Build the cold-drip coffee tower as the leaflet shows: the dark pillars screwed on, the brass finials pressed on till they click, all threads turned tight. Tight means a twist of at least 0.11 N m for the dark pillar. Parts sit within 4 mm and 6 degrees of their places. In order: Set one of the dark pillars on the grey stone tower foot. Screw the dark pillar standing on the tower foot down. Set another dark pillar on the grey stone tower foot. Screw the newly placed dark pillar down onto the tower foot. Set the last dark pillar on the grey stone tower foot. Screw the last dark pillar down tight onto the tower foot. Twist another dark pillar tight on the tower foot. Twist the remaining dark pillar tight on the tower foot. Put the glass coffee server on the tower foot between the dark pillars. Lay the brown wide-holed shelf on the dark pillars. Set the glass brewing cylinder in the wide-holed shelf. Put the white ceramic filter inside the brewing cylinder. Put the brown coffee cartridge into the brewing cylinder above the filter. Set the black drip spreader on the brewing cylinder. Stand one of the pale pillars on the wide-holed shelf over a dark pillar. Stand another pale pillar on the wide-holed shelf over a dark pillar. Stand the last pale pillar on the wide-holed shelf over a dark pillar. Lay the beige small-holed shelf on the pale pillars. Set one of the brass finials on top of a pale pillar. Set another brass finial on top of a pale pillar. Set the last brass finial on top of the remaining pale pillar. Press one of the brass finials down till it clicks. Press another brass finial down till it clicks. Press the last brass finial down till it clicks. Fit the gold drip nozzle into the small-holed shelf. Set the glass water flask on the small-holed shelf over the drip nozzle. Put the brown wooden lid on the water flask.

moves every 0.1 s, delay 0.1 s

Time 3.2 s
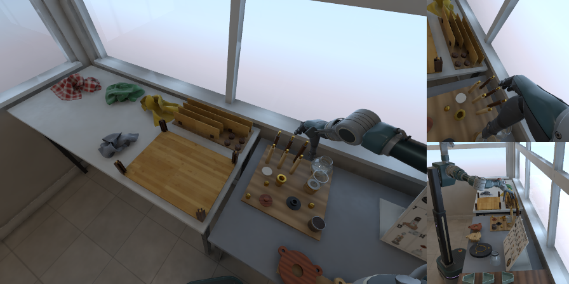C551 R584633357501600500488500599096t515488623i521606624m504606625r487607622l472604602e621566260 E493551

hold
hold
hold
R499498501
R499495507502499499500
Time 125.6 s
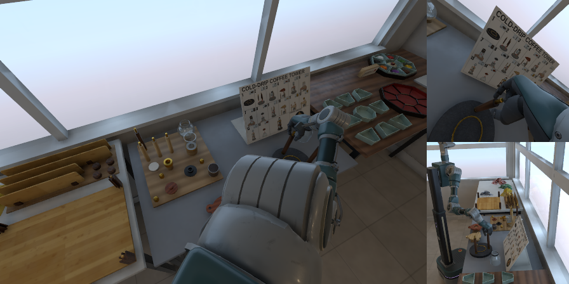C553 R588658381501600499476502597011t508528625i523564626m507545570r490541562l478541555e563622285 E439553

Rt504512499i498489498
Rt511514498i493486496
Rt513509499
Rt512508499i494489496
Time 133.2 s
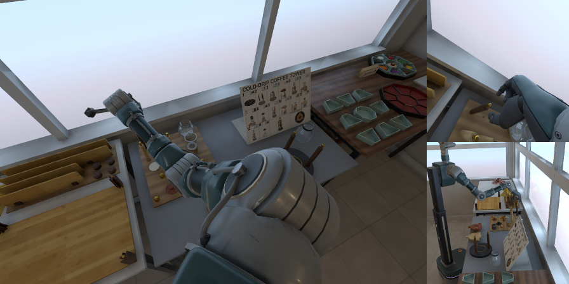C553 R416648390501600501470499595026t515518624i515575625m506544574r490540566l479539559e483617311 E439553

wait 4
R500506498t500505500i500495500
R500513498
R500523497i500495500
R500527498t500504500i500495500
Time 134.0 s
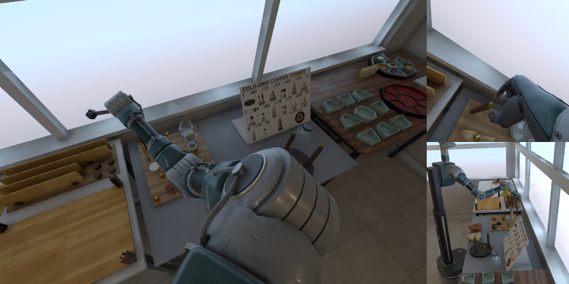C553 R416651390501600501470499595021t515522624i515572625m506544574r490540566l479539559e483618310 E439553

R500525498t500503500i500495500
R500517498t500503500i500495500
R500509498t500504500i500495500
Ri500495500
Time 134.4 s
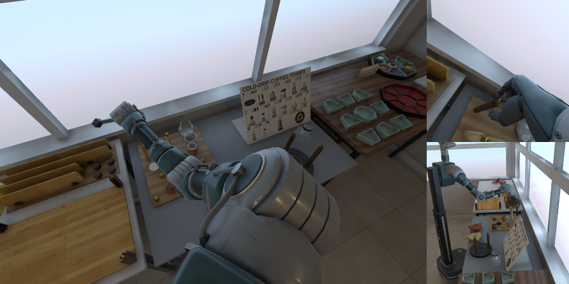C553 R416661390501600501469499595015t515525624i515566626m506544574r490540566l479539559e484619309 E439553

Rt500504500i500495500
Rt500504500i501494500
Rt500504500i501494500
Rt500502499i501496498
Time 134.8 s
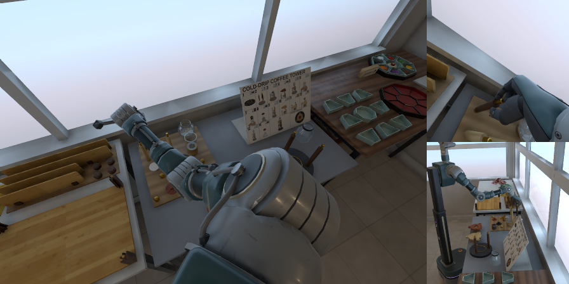C553 R416662390501600501469499595009t515529624i516561626m506544574r490540566l479539559e484619309 E439553

Rt501508498i501491497m500500498r500500498l500501499
Rt501514496i502487495m500500497r500500497l501500497
Rt501515496
Rt501516495i502486495m500500497r500500497l501500497
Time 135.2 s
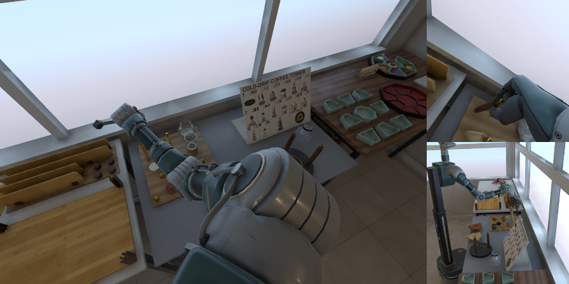C553 R416662390501600501469499595007t515529624i516559625m506544572r490540564l479539558e484619309 E439553

Rt502515496m500500497r500500497l501500497
Rm500500497
R501497499m500500497r500500497l500500498
R501490499
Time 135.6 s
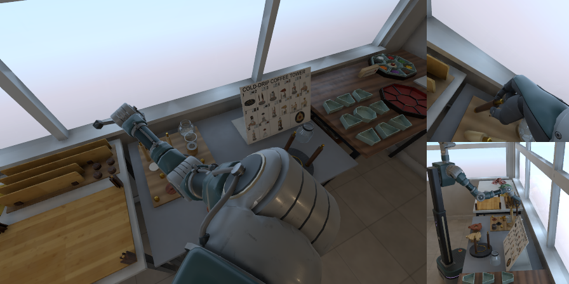C553 R416662390501600501469499595007t515530624i516559625m506544569r490540561l480539555e484619309 E439553

R501480499m500500497r500501497l500501498
R504466501
R509456504
R519453509m500500497r499501499l500501499
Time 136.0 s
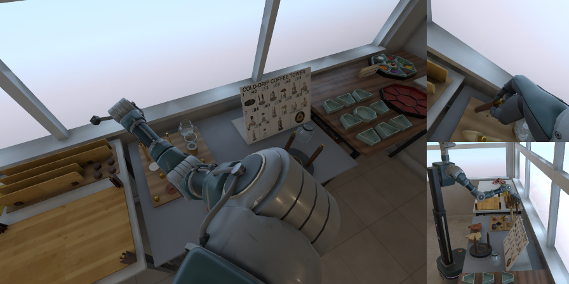C553 R417652390501600501470499595007t515530624i516559625m507544566r490540558l479540552e484618310 E439553

R530457513
R541465515
R547473514m500501499r500501499l500501499
R552481511
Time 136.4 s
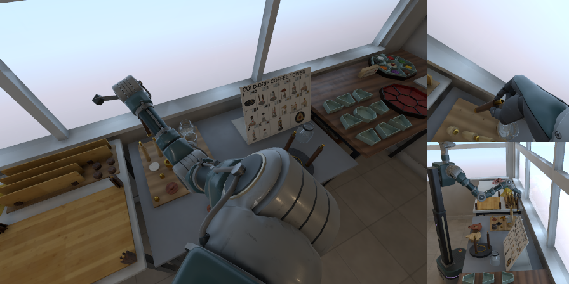C553 R428637395501600501470499595007t515530624i516559625m507544564r490541557l479541552e489617314 E439553

R554486508
R555490506r500502499
R556492504
R557495501
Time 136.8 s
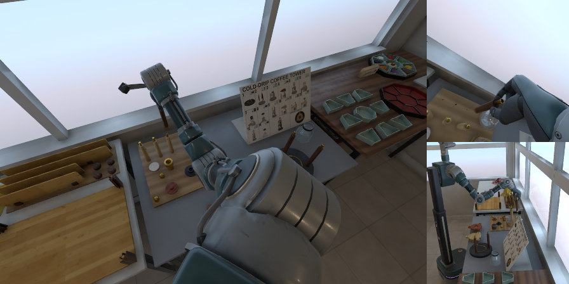C553 R450631399501600501470499595007t515530624i516559625m507545563r490542556l478542551e502620317 E439553

R557497499
R556499497
R556500496
R556501494
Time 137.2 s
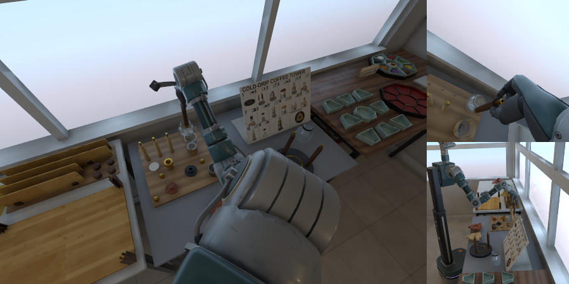C553 R473629400501600501469499595007t515530624i516559625m507545563r490543556l478542551e517624314 E439553

R557501492
R556503490
R556503489
R555504487
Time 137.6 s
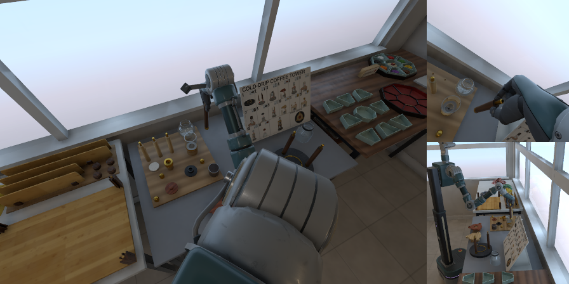C553 R497630397501600501469499595007t515530624i516559625m507545563r490543556l478542551e530626308 E439553

R555504486
R554505484
R554505483e521503479
R553506481e519502478
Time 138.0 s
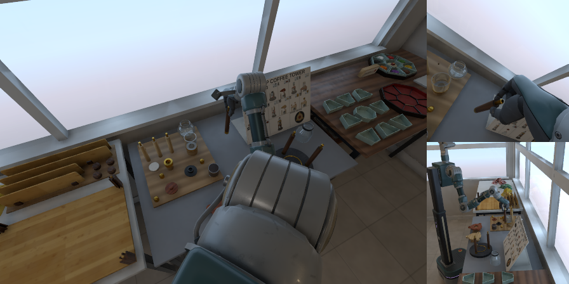C553 R520632391501600501469499595007t515530624i516559625m507545563r490543556l478542551e541627300 E439553

R552506480e519500478
R552507478
R551508477
R550508475
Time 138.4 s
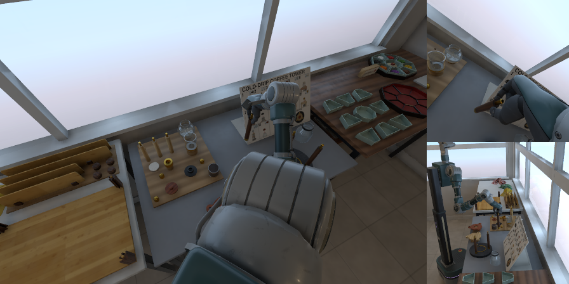C553 R542635383501600501469499595007t515530624i516559625m507545563r490543556l478542551e549628290 E439553

R549508473
R547509471
R546510470e511498475
R544511467
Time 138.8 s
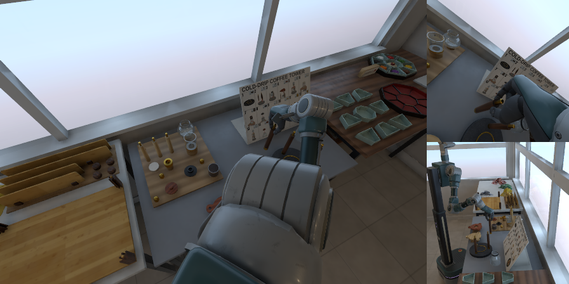C553 R563639373501600501469499595007t515530624i516559625m507545563r490543556l478542551e556627278 E439553

R541513465
R535516464
R528519467
R516520477
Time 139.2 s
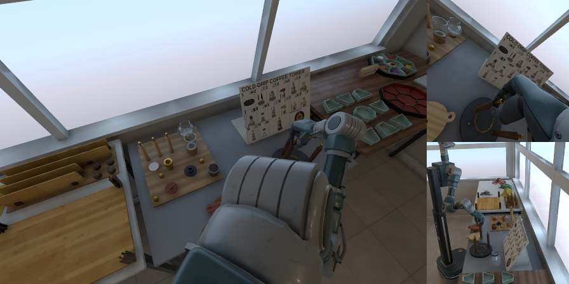C553 R580644358501600501469500595007t515530624i516559625m507545563r490543556l478542551e559626266 E439553

R506518489
R500511496500500499500
hold
hold
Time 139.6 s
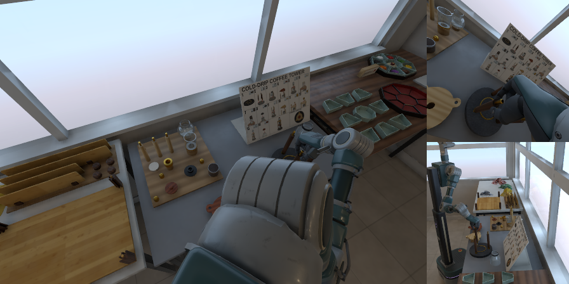C553 R585652352501600501469500595007t515530624i516559625m507545563r490543556l478542551e558626260 E439553

hold
Rt503515496i502487496
hold
R497499501
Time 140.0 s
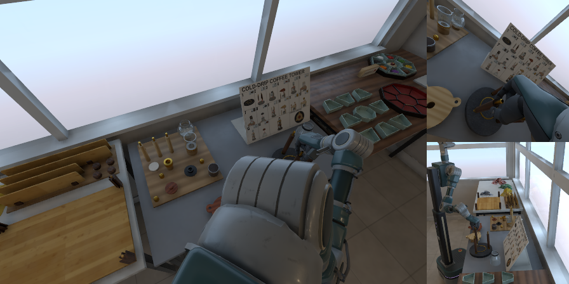C553 R585652352502600501469500595007t515530624i516559625m507545563r490543556l478542551e558626260 E439553

hold
hold
hold
hold
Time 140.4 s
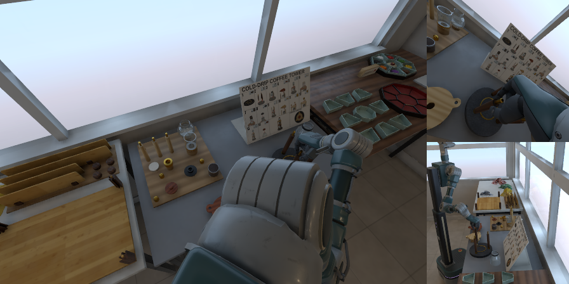C553 R585652352502600501469500595007t517531624i515560626m507545563r490543556l478542551e558626260 E439553

hold
Rt500513496i502485495
hold
hold
hold
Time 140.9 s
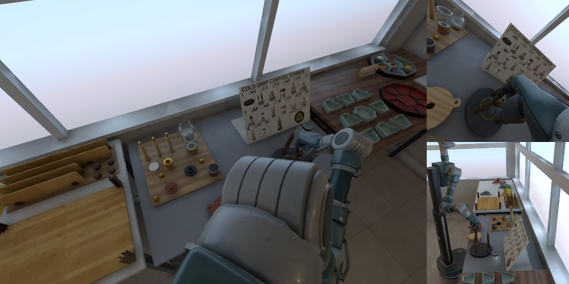C553 R585652352502600501469500595007t516531624i515560626m507545563r490543556l478542551e558626260 E439553

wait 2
R497502501
R497505501
R497505501
R498503500
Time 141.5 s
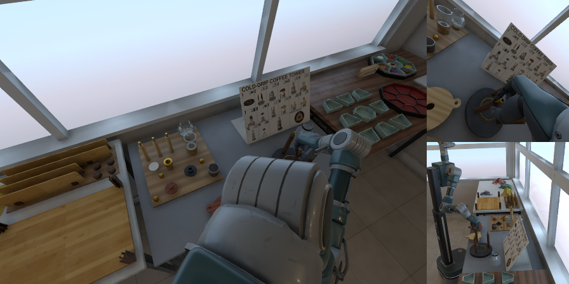C553 R584653353502600501469500595007t516531624i515560626m507545563r490543556l478542551e557627260 E439553

R498501500
hold
hold
hold
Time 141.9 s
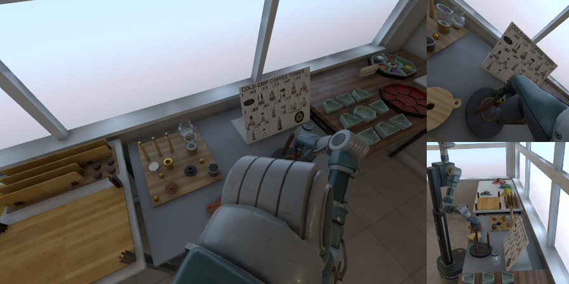C553 R584654353502600501469500595007t516531624i515560626m507545563r490543556l478542551e557627260 E439553

hold
hold
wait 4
R499500500
R500501500e498502504
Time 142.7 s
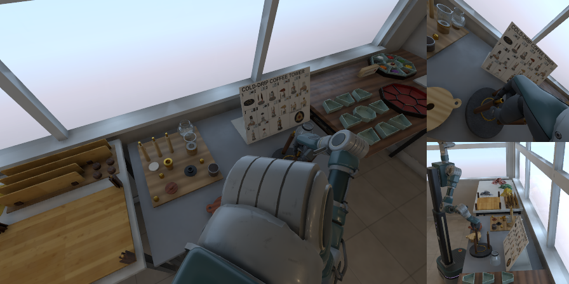C553 R584654353502600501469500595007t516531624i515560626m507545563r490543556l478542551e557627260 E439553

hold
R499502499
R499503499
R499505499
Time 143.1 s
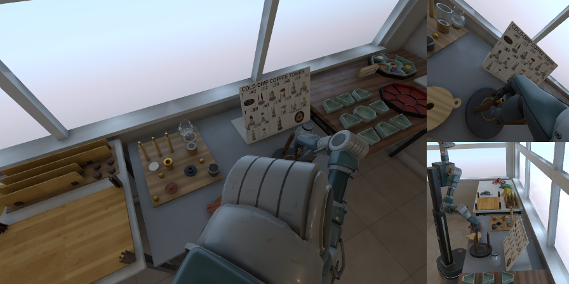C553 R585655353502600501469500595007t516531624i515560626m507545563r490543556l478542551e556627261 E439553

R499505500
R499505500
R498505499
R498503499
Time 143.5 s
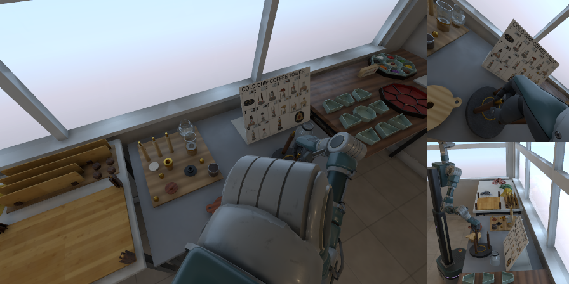C553 R585657353502600501469500595007t516530624i516559626m507545563r490543556l478542551e556628261 E439553

R498499500
hold
hold
hold
hold
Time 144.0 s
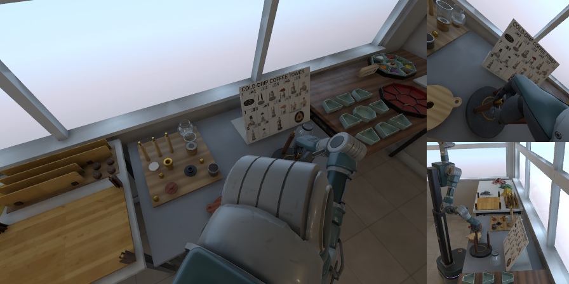C553 R585657353502600501469500595007t516530624i516559626m507545563r490543556l478542551e556627261 E439553

hold
Rt501508498i502493498m500500501r500500501l500500501
Rt500496500i500504500m500500502r500499502l500499502
Rt498495500i501505500m500500503
Rt494497500i505503500m500500503r500499502l501499502
Rt489502500i510499500r500500502
R499499499t487506500i512495500m500500502r500500502l501500502
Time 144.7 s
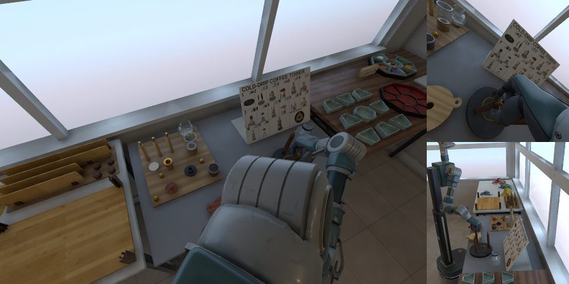C553 R585657353502600501469500595014t512526624i519563626m507545566r490542558l478540553e556627260 E439553

Rt491507500i508493500
Rt500509500i502491499m500500502r500500501
Rt508513499i495487497r500500501l500500501
Rt512515498i493485495
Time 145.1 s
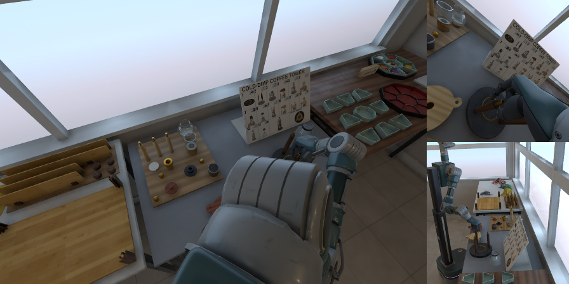C553 R585657353502600501469500595000t503534625i528554625m507545569r490542560l479541555e556627260 E439553

Rt513510499i494489496
Rt513509498
Rt513510497i494490495m500500501r500500501
Rt513511496
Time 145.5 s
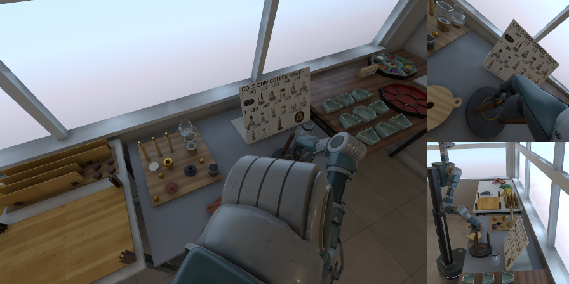C553 R585657353502600501469500595002t505533625i526554626m507545569r490542561l478540555e556627260 E439553

Rt513513496i494488494
Rt512514495
Rt512516495i496487494
hold
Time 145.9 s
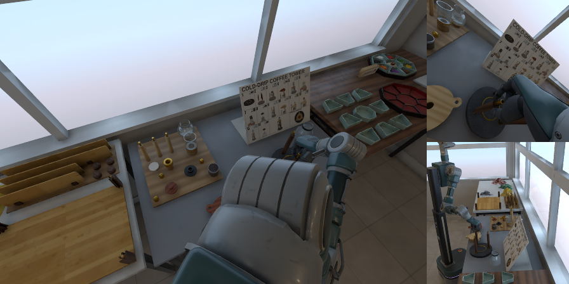C553 R585657353502600501469500595006t511530625i520557626m507545570r490542562l478540555e556627260 E439553

Rl500500501
Rt503500499i498502500
Rt503496499i498505500
Rt502496499i498505500
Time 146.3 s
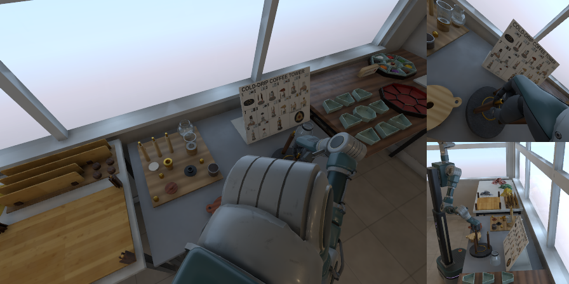C553 R585657353502600501469500595010t516528624i516561626m507545570r490542562l478540556e556627260 E439553

Rt497497500i502503500
Rt490500500i508500500
Rt486504500i513496500
Rt487507500i512494500
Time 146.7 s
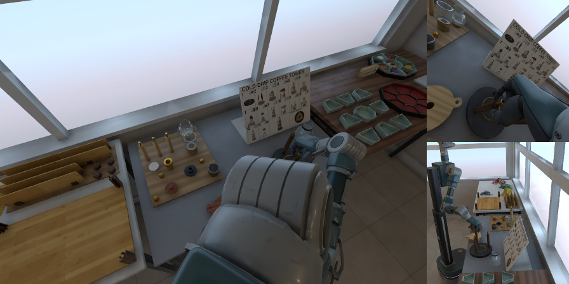C553 R585657353502600501469500595013t510526624i521563626m507545570r490542562l478540556e556627260 E439553

Rt495509500i505492499
Rt505512499i497488497
Rt511515498i492485495
Rt513510499
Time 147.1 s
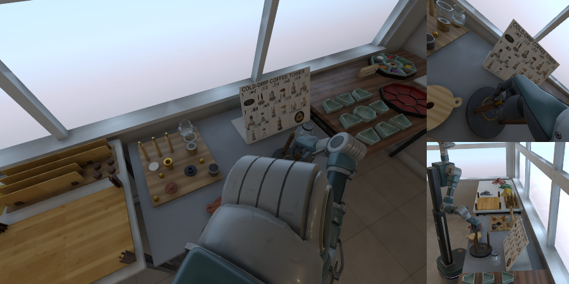C553 R585657353502600501469500595000t503534624i527554625m507545570r490542562l478540556e556627260 E439553

hold
Rt513510498i495490496
Rt513511497i495489495
Rt513512496
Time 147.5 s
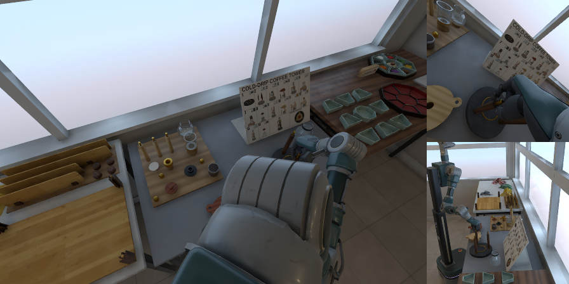C553 R585657353502600501469500595003t506533625i524555626m507545570r490542562l478540556e556627260 E439553

Rt513514495i496488494
Ri496487494
hold
Rt510517495
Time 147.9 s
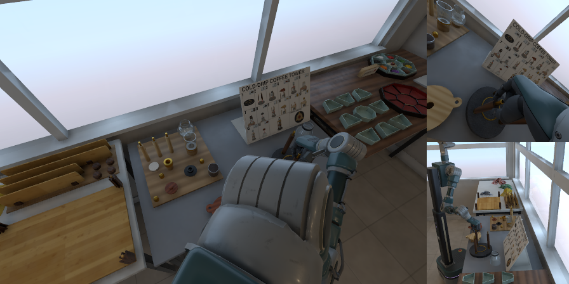C553 R585657353502600501469500595007t511530625i519558626m507545570r490542562l478540556e556627260 E439553

Rt505500499i497501500
Rt504498499i498504500
Rt503496499i498505500
Rt500497500i501504500
